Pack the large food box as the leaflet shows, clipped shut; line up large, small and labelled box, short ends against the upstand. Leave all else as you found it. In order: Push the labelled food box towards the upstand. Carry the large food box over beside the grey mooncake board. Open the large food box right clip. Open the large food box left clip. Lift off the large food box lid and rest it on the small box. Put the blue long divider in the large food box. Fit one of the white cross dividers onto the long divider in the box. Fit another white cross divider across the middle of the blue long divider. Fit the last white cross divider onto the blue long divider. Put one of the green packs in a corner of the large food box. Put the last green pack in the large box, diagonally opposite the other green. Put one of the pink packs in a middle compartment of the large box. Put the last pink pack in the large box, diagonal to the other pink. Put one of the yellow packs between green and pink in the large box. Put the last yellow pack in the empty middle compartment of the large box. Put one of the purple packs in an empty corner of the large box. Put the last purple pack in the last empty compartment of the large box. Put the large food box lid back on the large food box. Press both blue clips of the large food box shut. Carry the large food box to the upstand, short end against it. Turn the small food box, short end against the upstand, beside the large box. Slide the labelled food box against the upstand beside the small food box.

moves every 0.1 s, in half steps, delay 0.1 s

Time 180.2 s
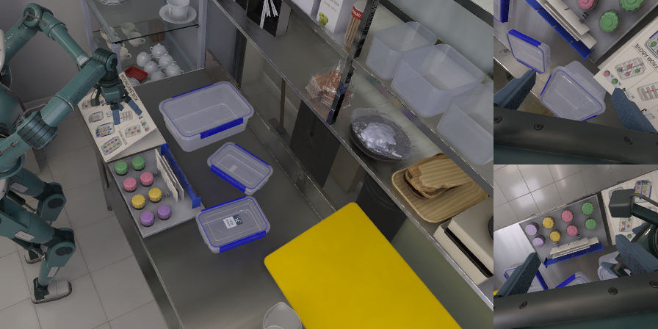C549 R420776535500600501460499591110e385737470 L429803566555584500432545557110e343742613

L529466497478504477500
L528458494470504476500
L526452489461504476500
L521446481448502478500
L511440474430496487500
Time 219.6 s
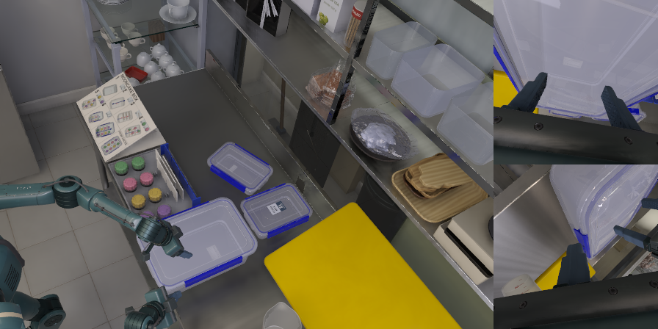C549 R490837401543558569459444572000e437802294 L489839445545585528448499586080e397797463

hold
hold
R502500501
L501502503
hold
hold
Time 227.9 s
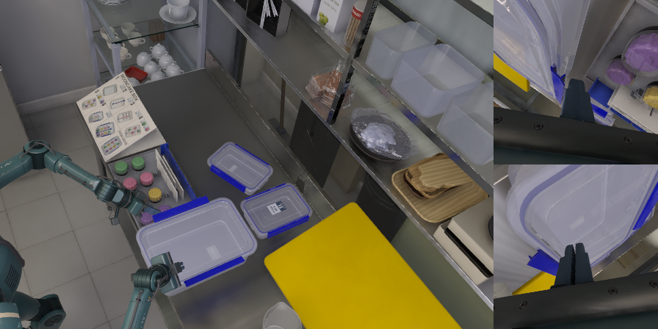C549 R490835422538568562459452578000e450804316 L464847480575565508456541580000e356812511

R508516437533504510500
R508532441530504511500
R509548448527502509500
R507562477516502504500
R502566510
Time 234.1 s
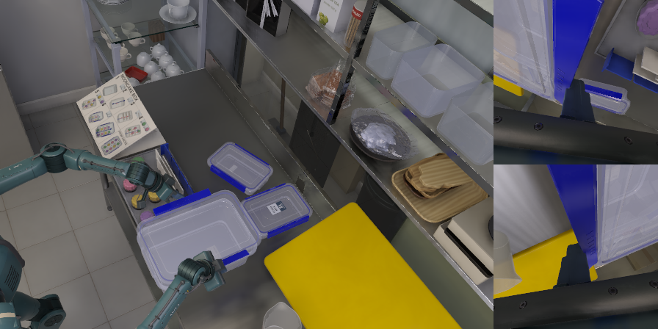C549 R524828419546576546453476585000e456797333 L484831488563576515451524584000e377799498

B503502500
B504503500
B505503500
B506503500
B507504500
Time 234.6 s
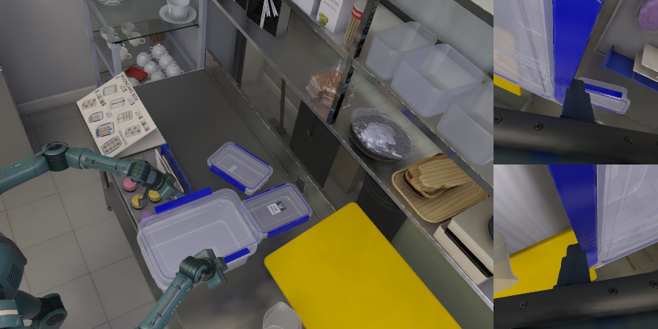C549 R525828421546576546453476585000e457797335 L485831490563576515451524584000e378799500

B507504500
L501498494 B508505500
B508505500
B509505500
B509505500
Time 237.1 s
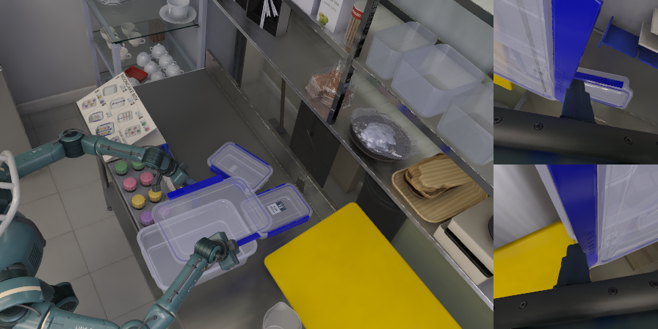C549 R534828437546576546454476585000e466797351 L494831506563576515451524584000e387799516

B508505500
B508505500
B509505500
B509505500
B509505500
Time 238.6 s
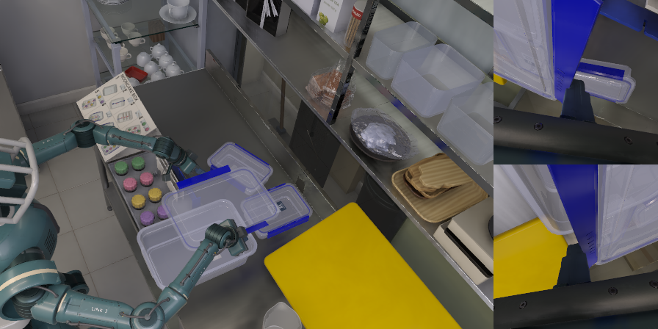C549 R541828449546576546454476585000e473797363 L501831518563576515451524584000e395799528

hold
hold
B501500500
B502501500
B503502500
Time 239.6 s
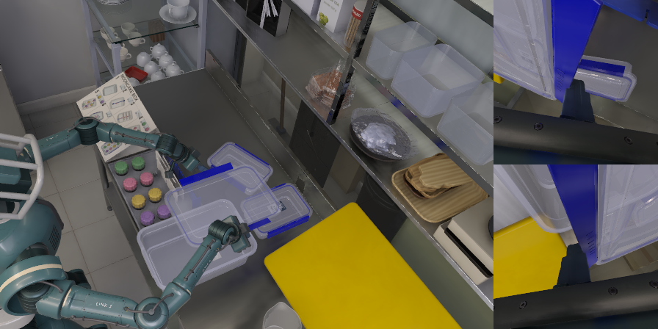C549 R544828453546576546454476585000e475797367 L503831522563576515451524584000e397799532

B508505500
B509505500
B509505500
B509505500
B509505500
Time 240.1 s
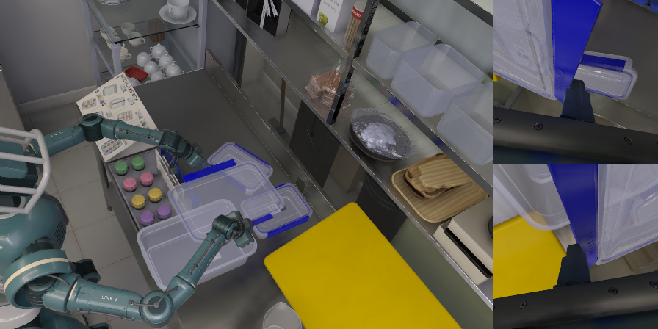C549 R546828457546576546454476585000e478797371 L506831526563576515451524584000e399799536

B508505500
B508505500
B508505499
B508505499
B507504500
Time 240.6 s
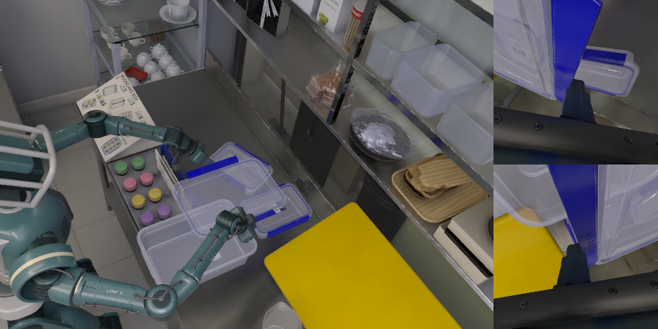C549 R549828462546576546454476585000e480797376 L509831531563576515451524584000e402799541

B505503501
B504503500
B504502500
B503501500
hold
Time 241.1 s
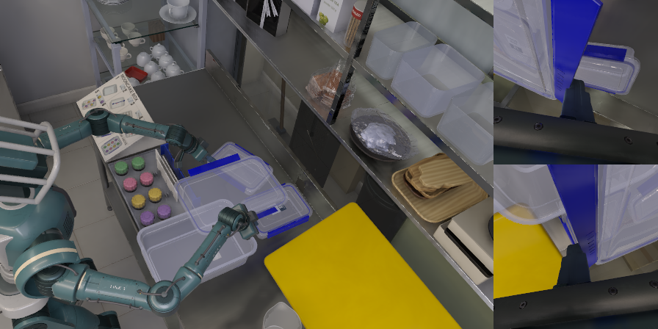C549 R550828465546576546454476585000e482797379 L510831534563576515451524584000e404799544

B501501500
hold
B502501500
B503502500
B504503500
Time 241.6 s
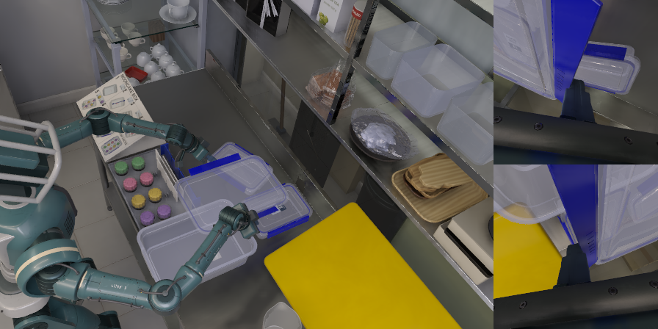C549 R551828465546576546454476585000e482797379 L511831534563576515451524584000e404799545

B505503500
B506503500
B507504500
B508505500
B508505500
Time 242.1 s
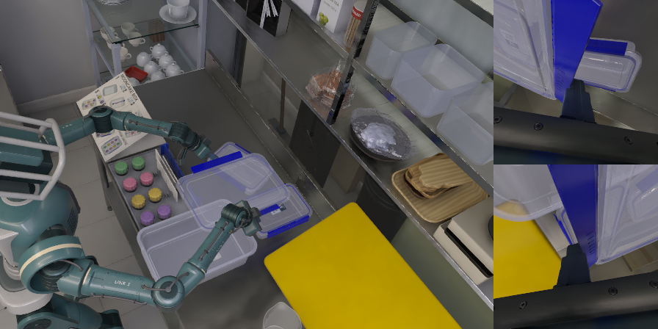C549 R553828468546576546454476585000e484797382 L513831537563576515451524584000e406799548

B508505500
B509505499
B509505499
B509505500
B509505500
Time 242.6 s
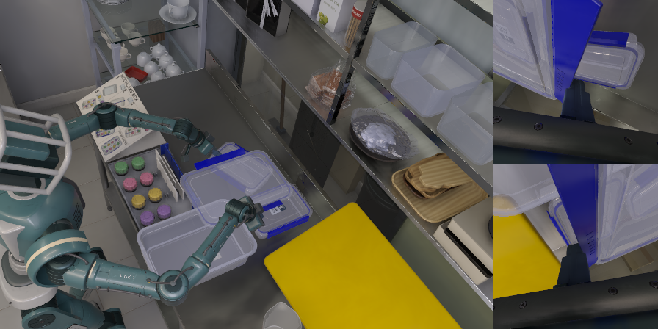C549 R555828473546576546454476585000e487797387 L516831542563576515451524584000e409799552

B509505500
B508505500
B507505500
B506504500
B506503500
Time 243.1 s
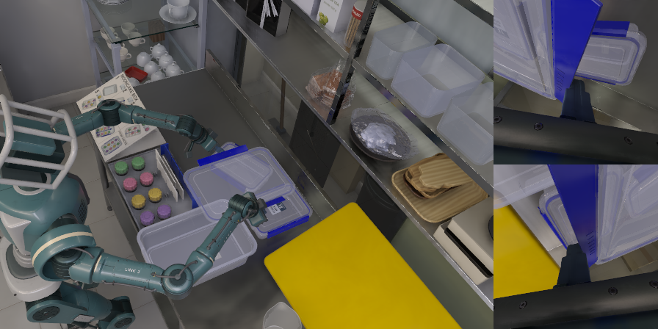C549 R558828478546576546454476585000e489797391 L518831547563576515451524584000e411799557

B505502500
B504502500
hold
B501501500
B502502500
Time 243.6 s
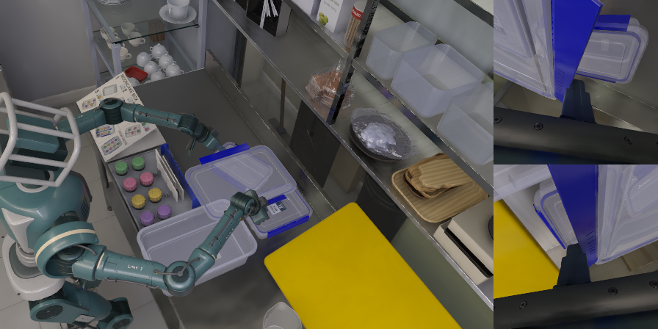C549 R559828480546576546454476585000e491797394 L519831549563576515451524584000e413799559

B507504500
B511506500
B510506500
hold
hold
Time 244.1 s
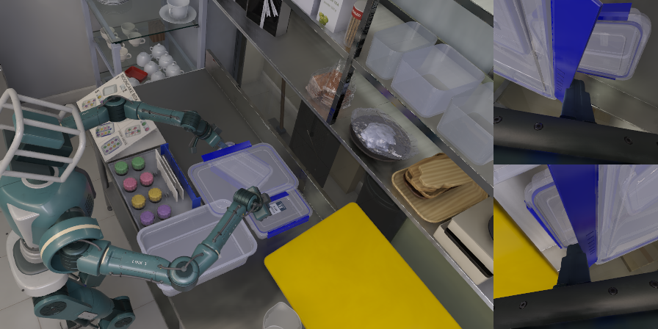C549 R562828484546576546454476585000e493797397 L522831553563576515451524584000e415799563

hold
hold
R496498507
hold
hold
hold
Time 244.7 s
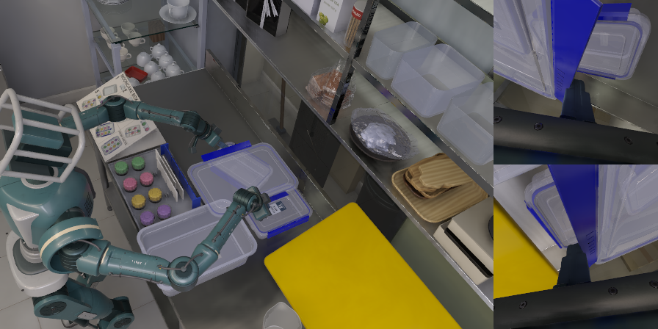C549 R561828483546576546454476585000e493797398 L521831552563576515451524584000e415799563

R494498512 L501498498
R489498544 L495498531
R482496579 L489498566
R479496599 L485498587
R479496599501498498500 L485498587
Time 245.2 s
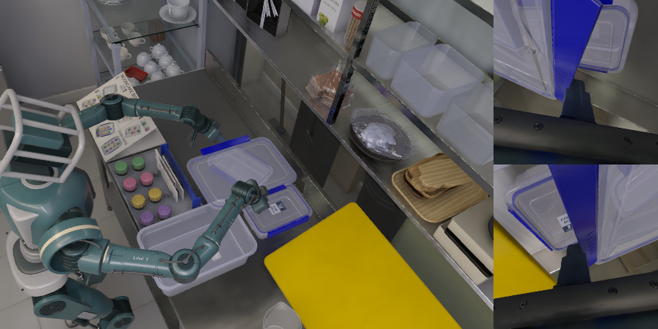C549 R559828494546576546454476585000e493797404 L519831562563576515451524584000e412799565

R479496597 L486498585
R479496597 L486498585
R477496598e485486591 L483498586e484494514
R478496596e477484594 L483498586501500498500e487494512
R479500595e469490596 L486504585e495500504
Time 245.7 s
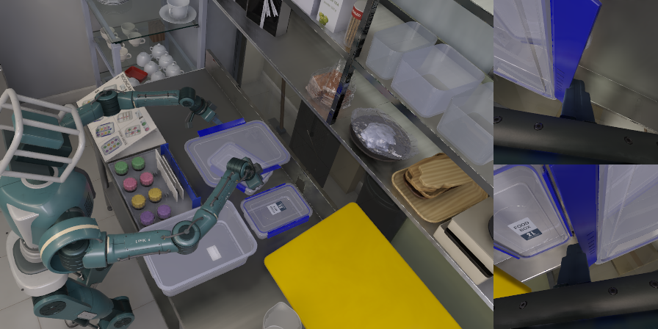C549 R555828518546576546453476585000e492796427 L515831587563576515451524584000e406800570

R480512588 L487516579e502502501
R484542566 L492544554
R490572537 L496572525
R495588515 L503588504
R495586509 L505586496
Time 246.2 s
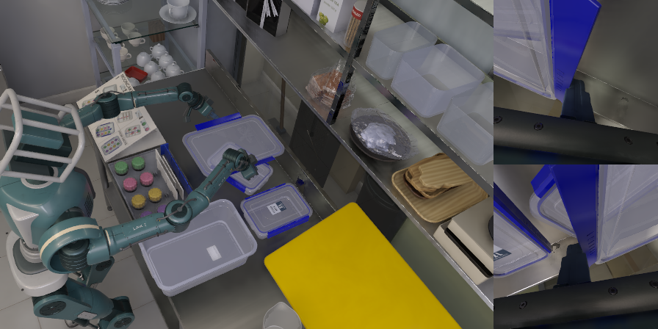C549 R552840534546576546453476585000e484798447 L512843603563576515451524584000e406803570

R495568506 L503568495
R495546506 L501546494
R495522504 L504522493
L504506493
hold
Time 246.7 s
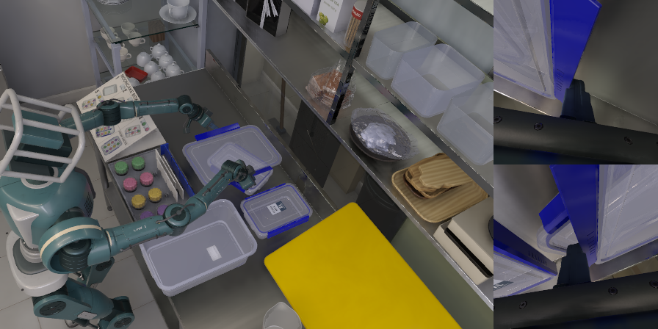C549 R552854534546576546453477585000e482806449 L512857603564576516451524584000e406811568

hold
R498498499 L500498500
R501498494 L497498505
R506498488 L494496512
R511496483 L490490515500502500522
R517474471e519482467 L487458509501506503500
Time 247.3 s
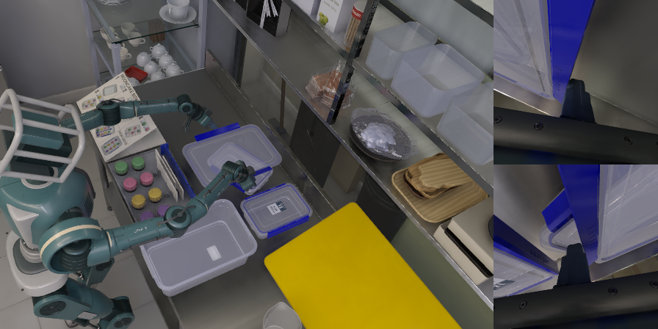C549 R552853533546576547453476585000e483807447 L511857604564575515451524584000e406811568

R525452455e527474451 L483426503504512506500
R535454435 L471434499507520508500
R545472420 L460464495509530513500
R551482414 L456488498511534514500
R551484414 L456494498509534513500
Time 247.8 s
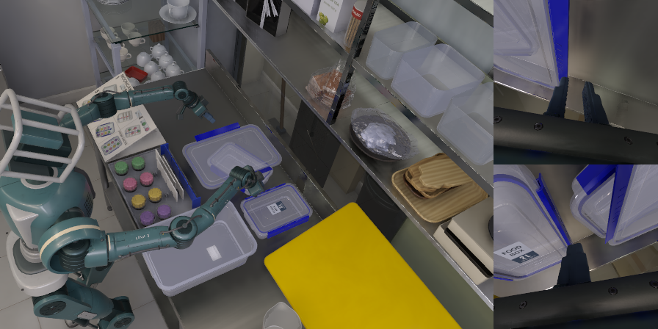C549 R560844518546576547453476585000e489803433 L504844605560579509463518591022e401805573

R549484413 L454498497509534513500
R548482415 L456498498511534514500
R551482414 L455498500510532516500e481484511
R548484419 L453498499510532516500
R530490450 L453496499509534513500
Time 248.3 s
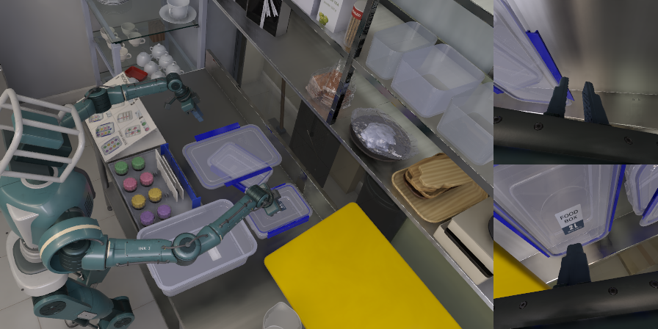C549 R574840495546576547453476585000e492802419 L492843604551586499493506600022e395803577

L453496499509534513500
L453498500509534513500
L453498499510534516500
L455498500510532516500
L455498500511532514500
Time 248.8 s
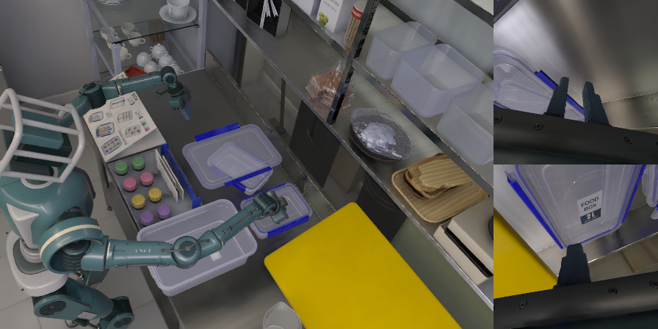C549 R578838488546576547453476585000e493802417 L479842604537593492525498597022e390801580

L453496500509534513500
L453496500509534513500
L453496500511534514500
L453498500510534516500
L454496501510532516500
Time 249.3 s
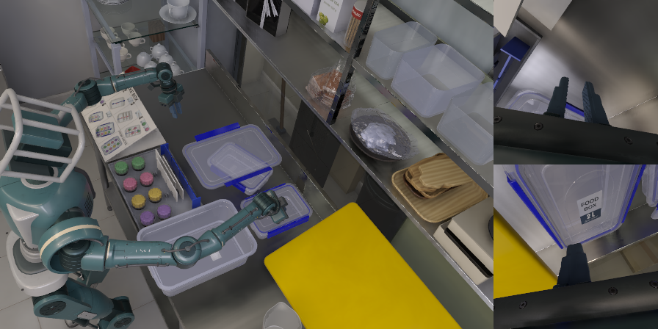C549 R578838488546576547453476585000e493802417 L466841604522597492554495584022e385799582

L454496501511532514500
L453496503509534513500
L453496503509534513500e480486508
L454496501511532514500
L456496502511530514500
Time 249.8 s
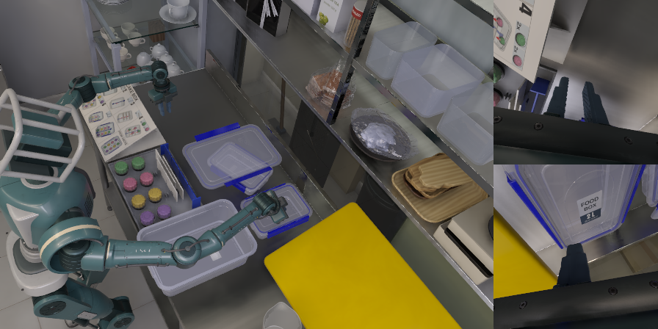C549 R578838488546576547453476585000e493802417 L454840604507600496578497562022e380796584

L474496502504520509500
L493498501
L500500500
hold
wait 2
R499498497
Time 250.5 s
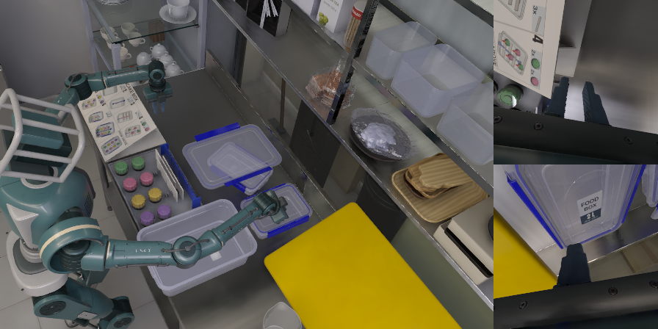C549 R578838488546576547453476585000e493802417 L448839605500600499587501550022e377795584

L499500497
hold
hold
hold
B500499500
B500496500
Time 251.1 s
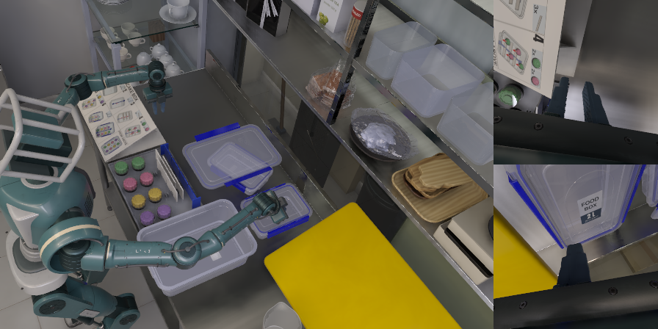C549 R578838488546576547453476585000e493802417 L448839604500600499587501550022e377795584

B499491500
B499487500
B499483500
B499479500
B498475500
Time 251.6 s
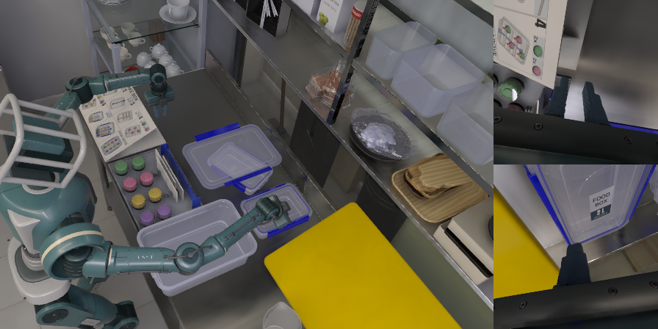C549 R580838482546576547453476585000e495802412 L450839599500600499587501550022e379795580

B498471500
B498469500
B498467500
B498465500
B498463500
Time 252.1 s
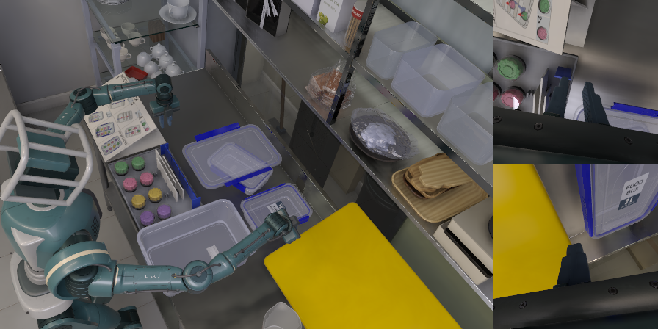C549 R588838467546576547453476585000e502802398 L458839584500600499587501550022e386795565

B498463500
B497463500
B497463500
L500500500 B498464500
B498465500
